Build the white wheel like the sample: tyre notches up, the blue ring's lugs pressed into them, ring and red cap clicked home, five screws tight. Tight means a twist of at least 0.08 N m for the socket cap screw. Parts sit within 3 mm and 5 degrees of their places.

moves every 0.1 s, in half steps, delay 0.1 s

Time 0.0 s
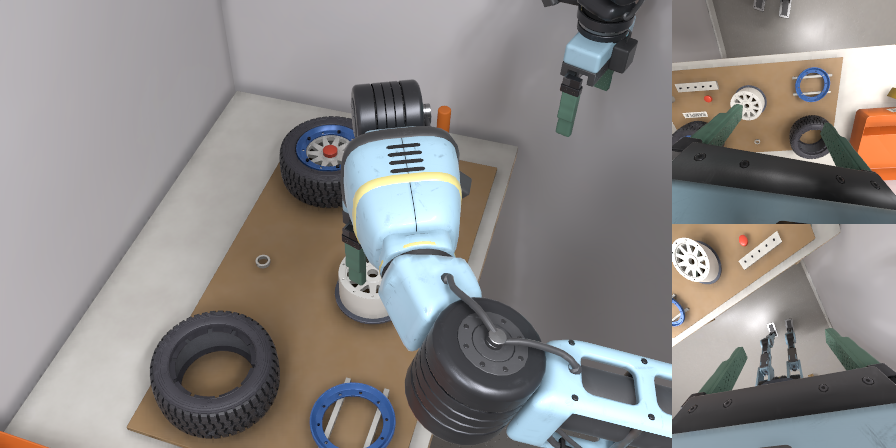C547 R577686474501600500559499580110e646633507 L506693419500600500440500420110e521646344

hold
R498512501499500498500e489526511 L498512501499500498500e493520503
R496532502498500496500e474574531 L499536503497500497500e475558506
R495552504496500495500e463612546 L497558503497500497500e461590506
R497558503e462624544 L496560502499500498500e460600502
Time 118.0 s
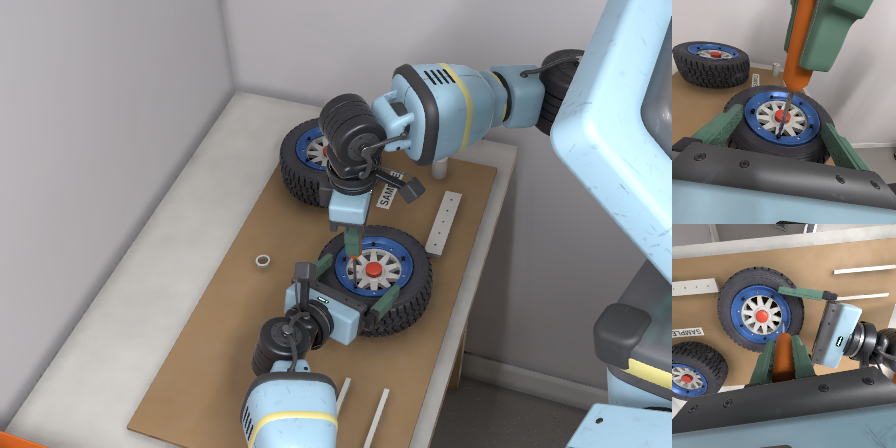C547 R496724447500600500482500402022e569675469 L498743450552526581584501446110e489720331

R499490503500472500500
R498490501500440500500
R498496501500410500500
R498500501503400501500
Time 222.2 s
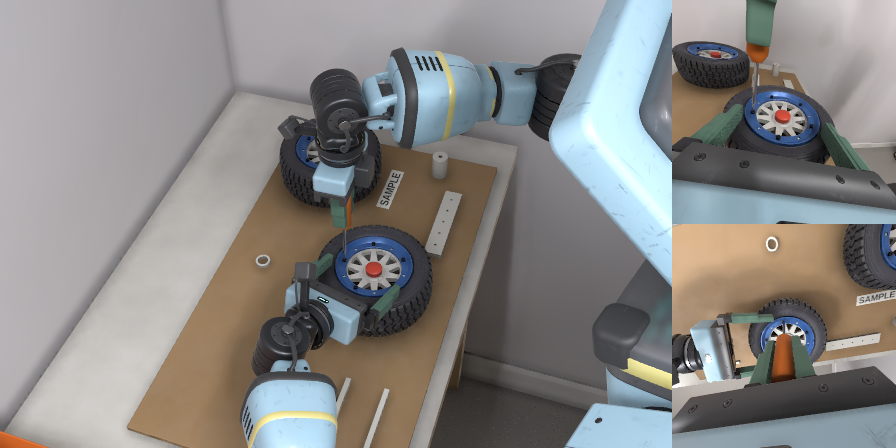C547 R492725461500600500526500597022e568675467 L498743450552527581584501446110e489720331

R498510501498590501500
R497512499500610500500
R497512499500612500500
R496512502498616501500
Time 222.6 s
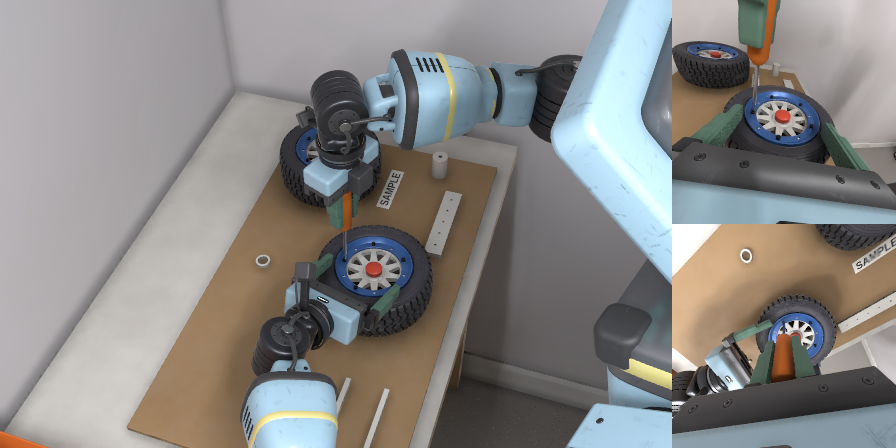C547 R492725460500600500579499561022e568675467 L498743450552527581584501446110e489720332

R496512502498620501500
R496512502500622500500e503516501
R496512502500620500500
R497512503500618500500
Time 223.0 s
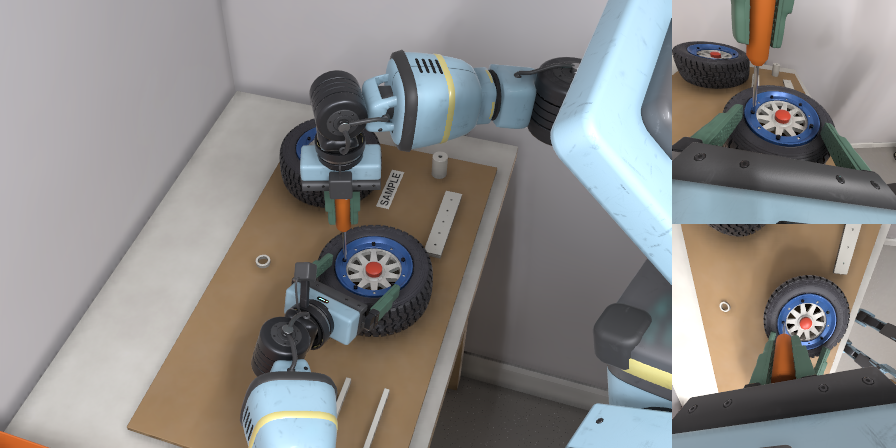C547 R491725460501600500594499467022e567677467 L498743450552526581584501446110e489720331

R497512503500620500500
R499512503500618500500
R499512503500616500500
R500512504500616500500
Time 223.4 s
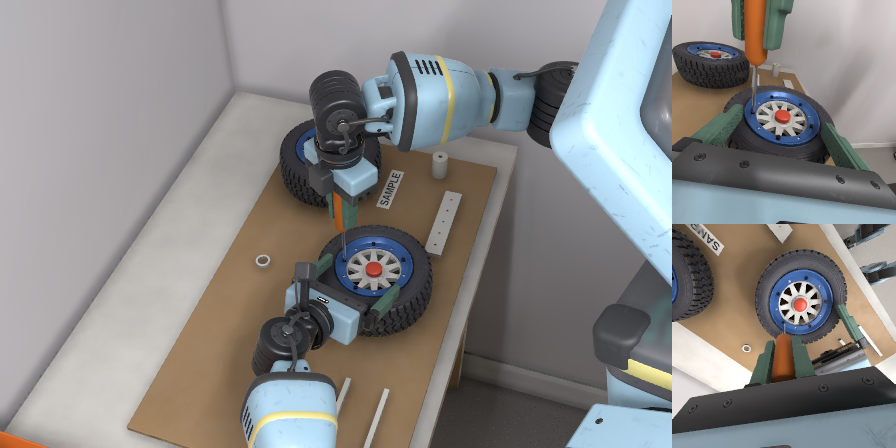C547 R491725460500600499545499410022e568678467 L498743450552526581584501446110e489720331

R499512503502614499500
R499512503501614497500
R500512504499614498500
R502512504499616498500
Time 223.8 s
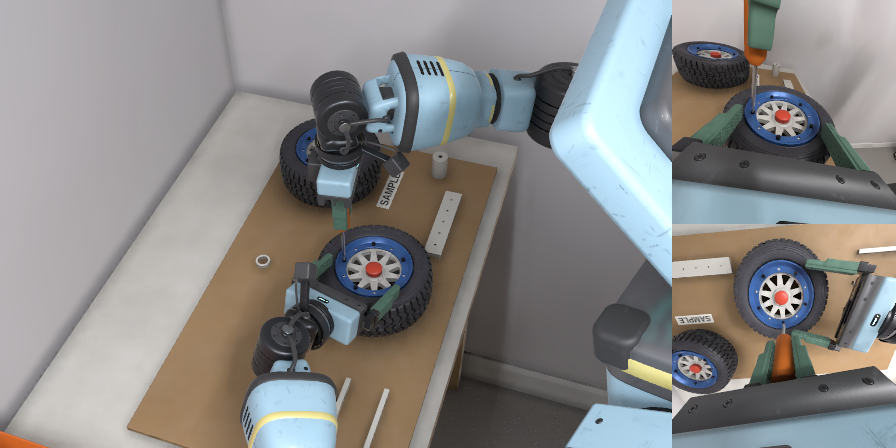C547 R491725460500600499452499412022e568678467 L498743450552526581584501446110e489720331

R501512502501614497500
R501512502501614497500
R501512502499614498500
R501512502499614498500
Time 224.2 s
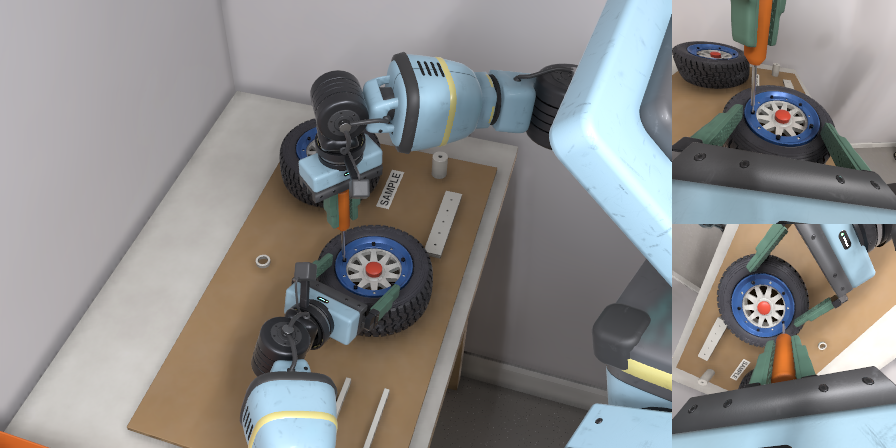C547 R491725461499600500405499467022e568679467 L498743450552526581584501446110e489720331

R501512502499616498500
R501512502499616498500e499518498
R501512502497618499500e498518496
R501512502497604499500
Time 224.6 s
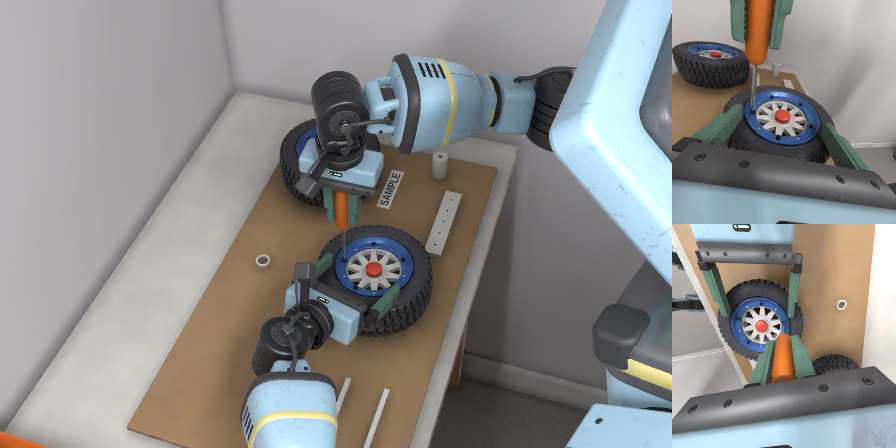C547 R491725461499600500414499550022e568681467 L498743450552526581584501446110e489720331

R500512500497560499500
R500512500499520498500
R500512500499506498500
hold
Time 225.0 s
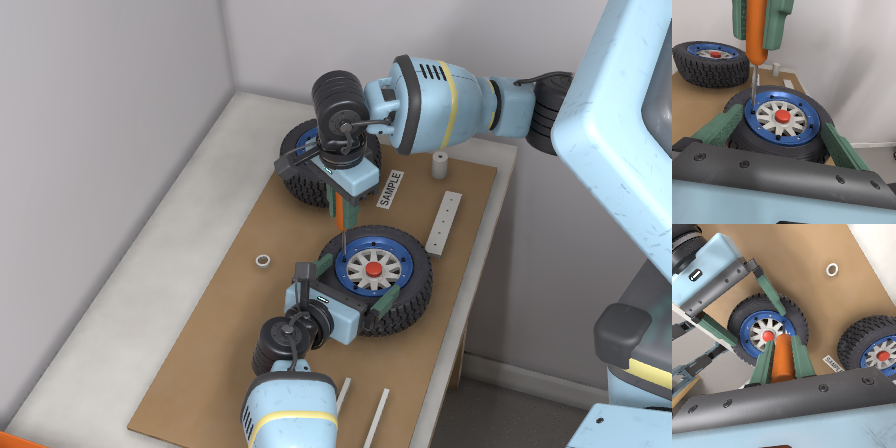C547 R491725461499600500438499579022e568681467 L498743450552527581584501446110e489720331

hold
R500504500499490498500
R500496500499472498500
R500494500499438498500
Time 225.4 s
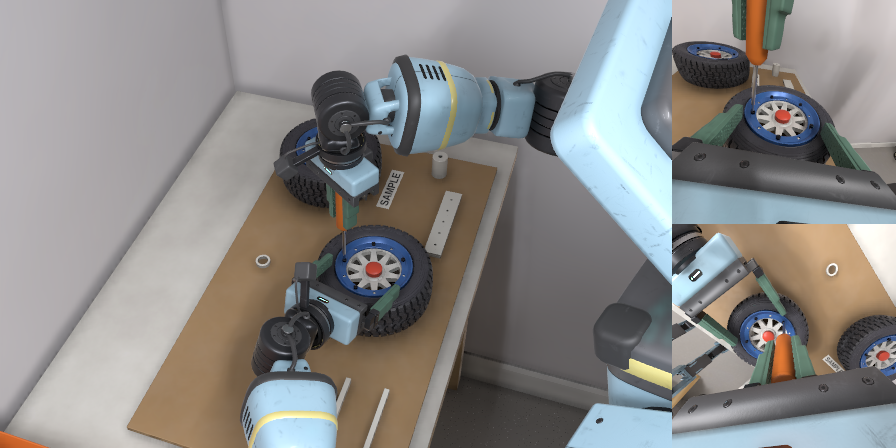C547 R491726461500600500433500574022e568681466 L498743450552526581584501446110e489720331

R498496501500404500500
R498500501501388502500
R501502502501386502500
R501502502500386500500
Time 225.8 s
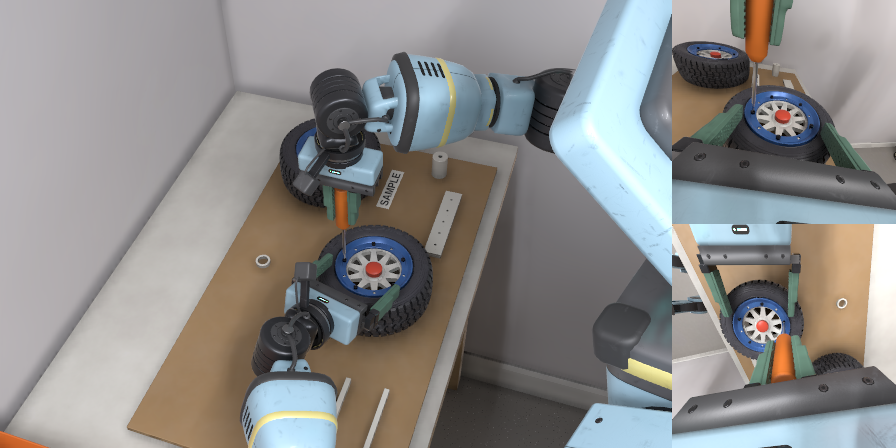C547 R491725461500600500401500512022e568679467 L498743450552527581584501446110e489720331

R498502501500384500500
R497502499500384500500
R498500501501386502500
R498500501503386501500
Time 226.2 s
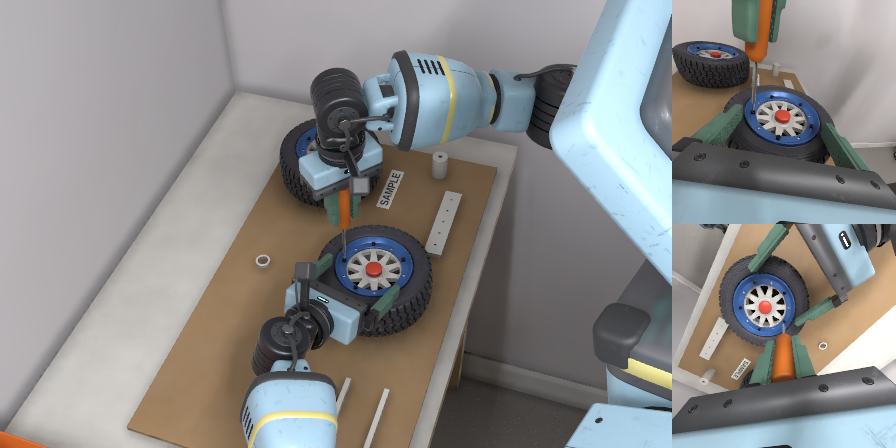C547 R491725461500600499427500431022e568678467 L498743450552527581584501446110e489720331

R500502500502384499500
R499502498500384500500
R498502501500386500500
R499502503500386500500
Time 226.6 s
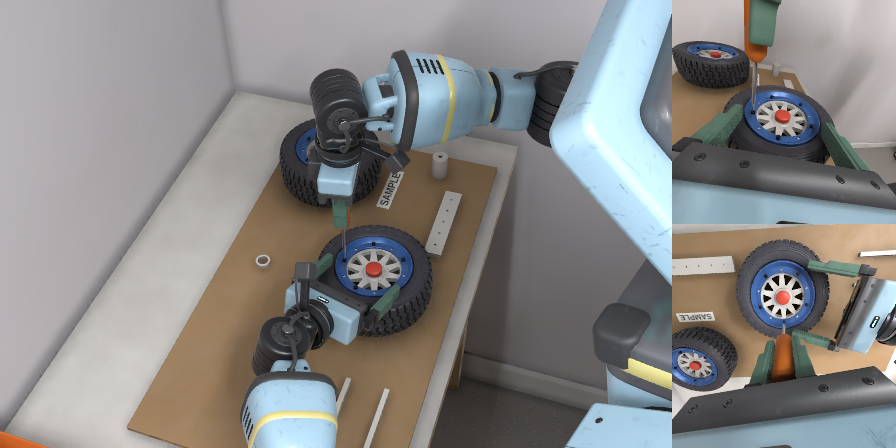C547 R491725461500600500507500400022e568677467 L498743450552527581584501446110e489720331

R500502500500384500500
R500500500501384502500
R498500501500384500500
R498500501500386500500
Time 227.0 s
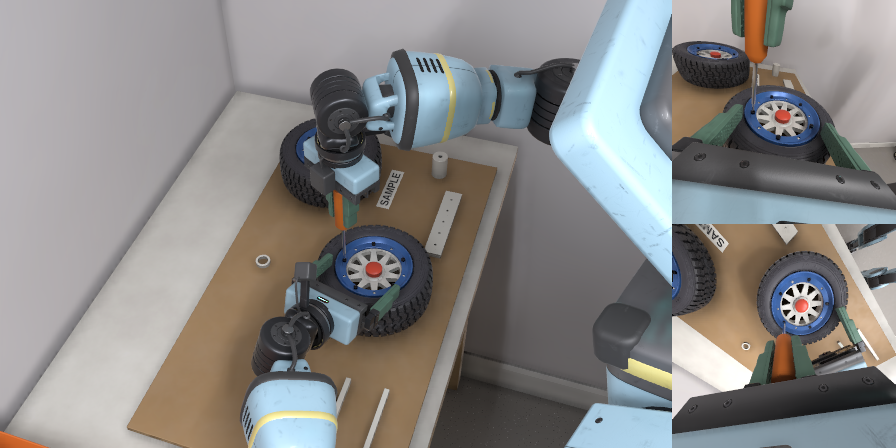C547 R491725461500600500581500441022e568676467 L498743450552527581584501446110e489720331

R500502500500384500500
R500502500502386499500
R500500500500386500500
R500500500500384500500
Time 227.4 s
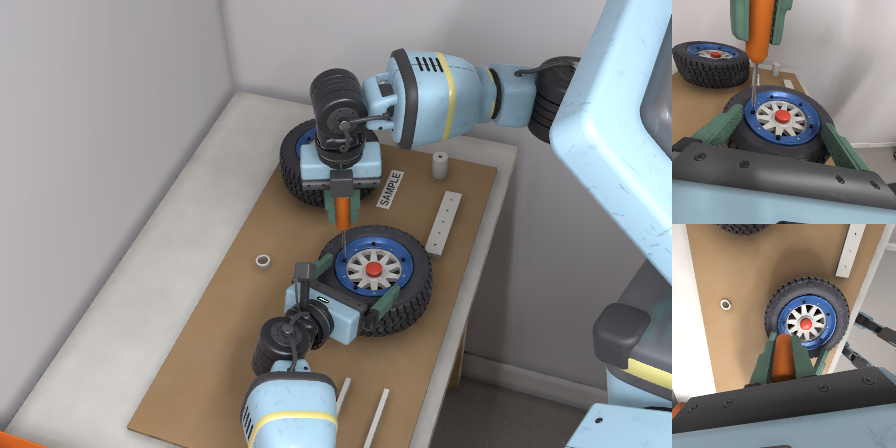C547 R491725460500600500597500525022e568676467 L498743450552527581584501446110e489720331

R501502502501384502500
R500502500501386502500
R499502503500394500500
R499510503502434499500
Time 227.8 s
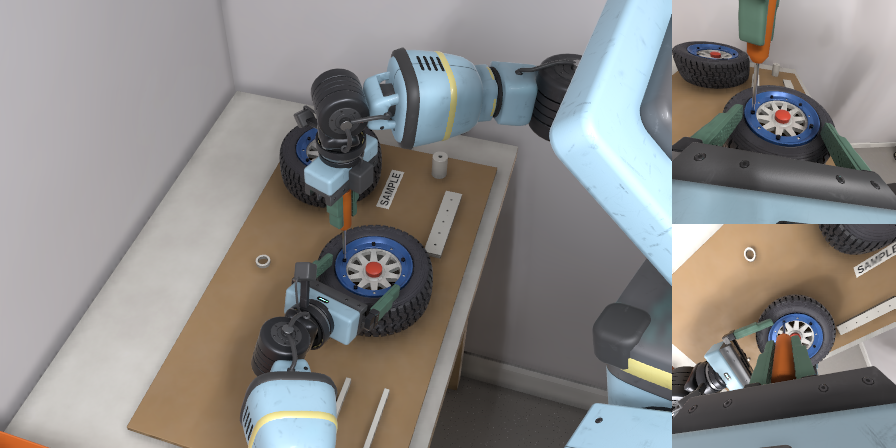C547 R491725460500600500543501590022e568675467 L498743450552527581584501446110e489720331

R500518500500484500500
R499516498500536500500
R498516501499568498500
R498516501497550499500
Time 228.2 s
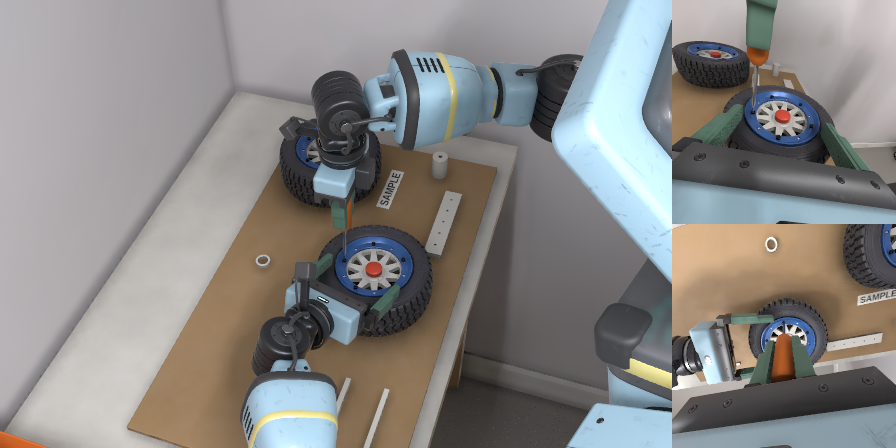C547 R491726461500600500550500587022e568675467 L498743450552527581584501446110e489720332

R498516501498520501500
hold
hold
R498516501499544498509
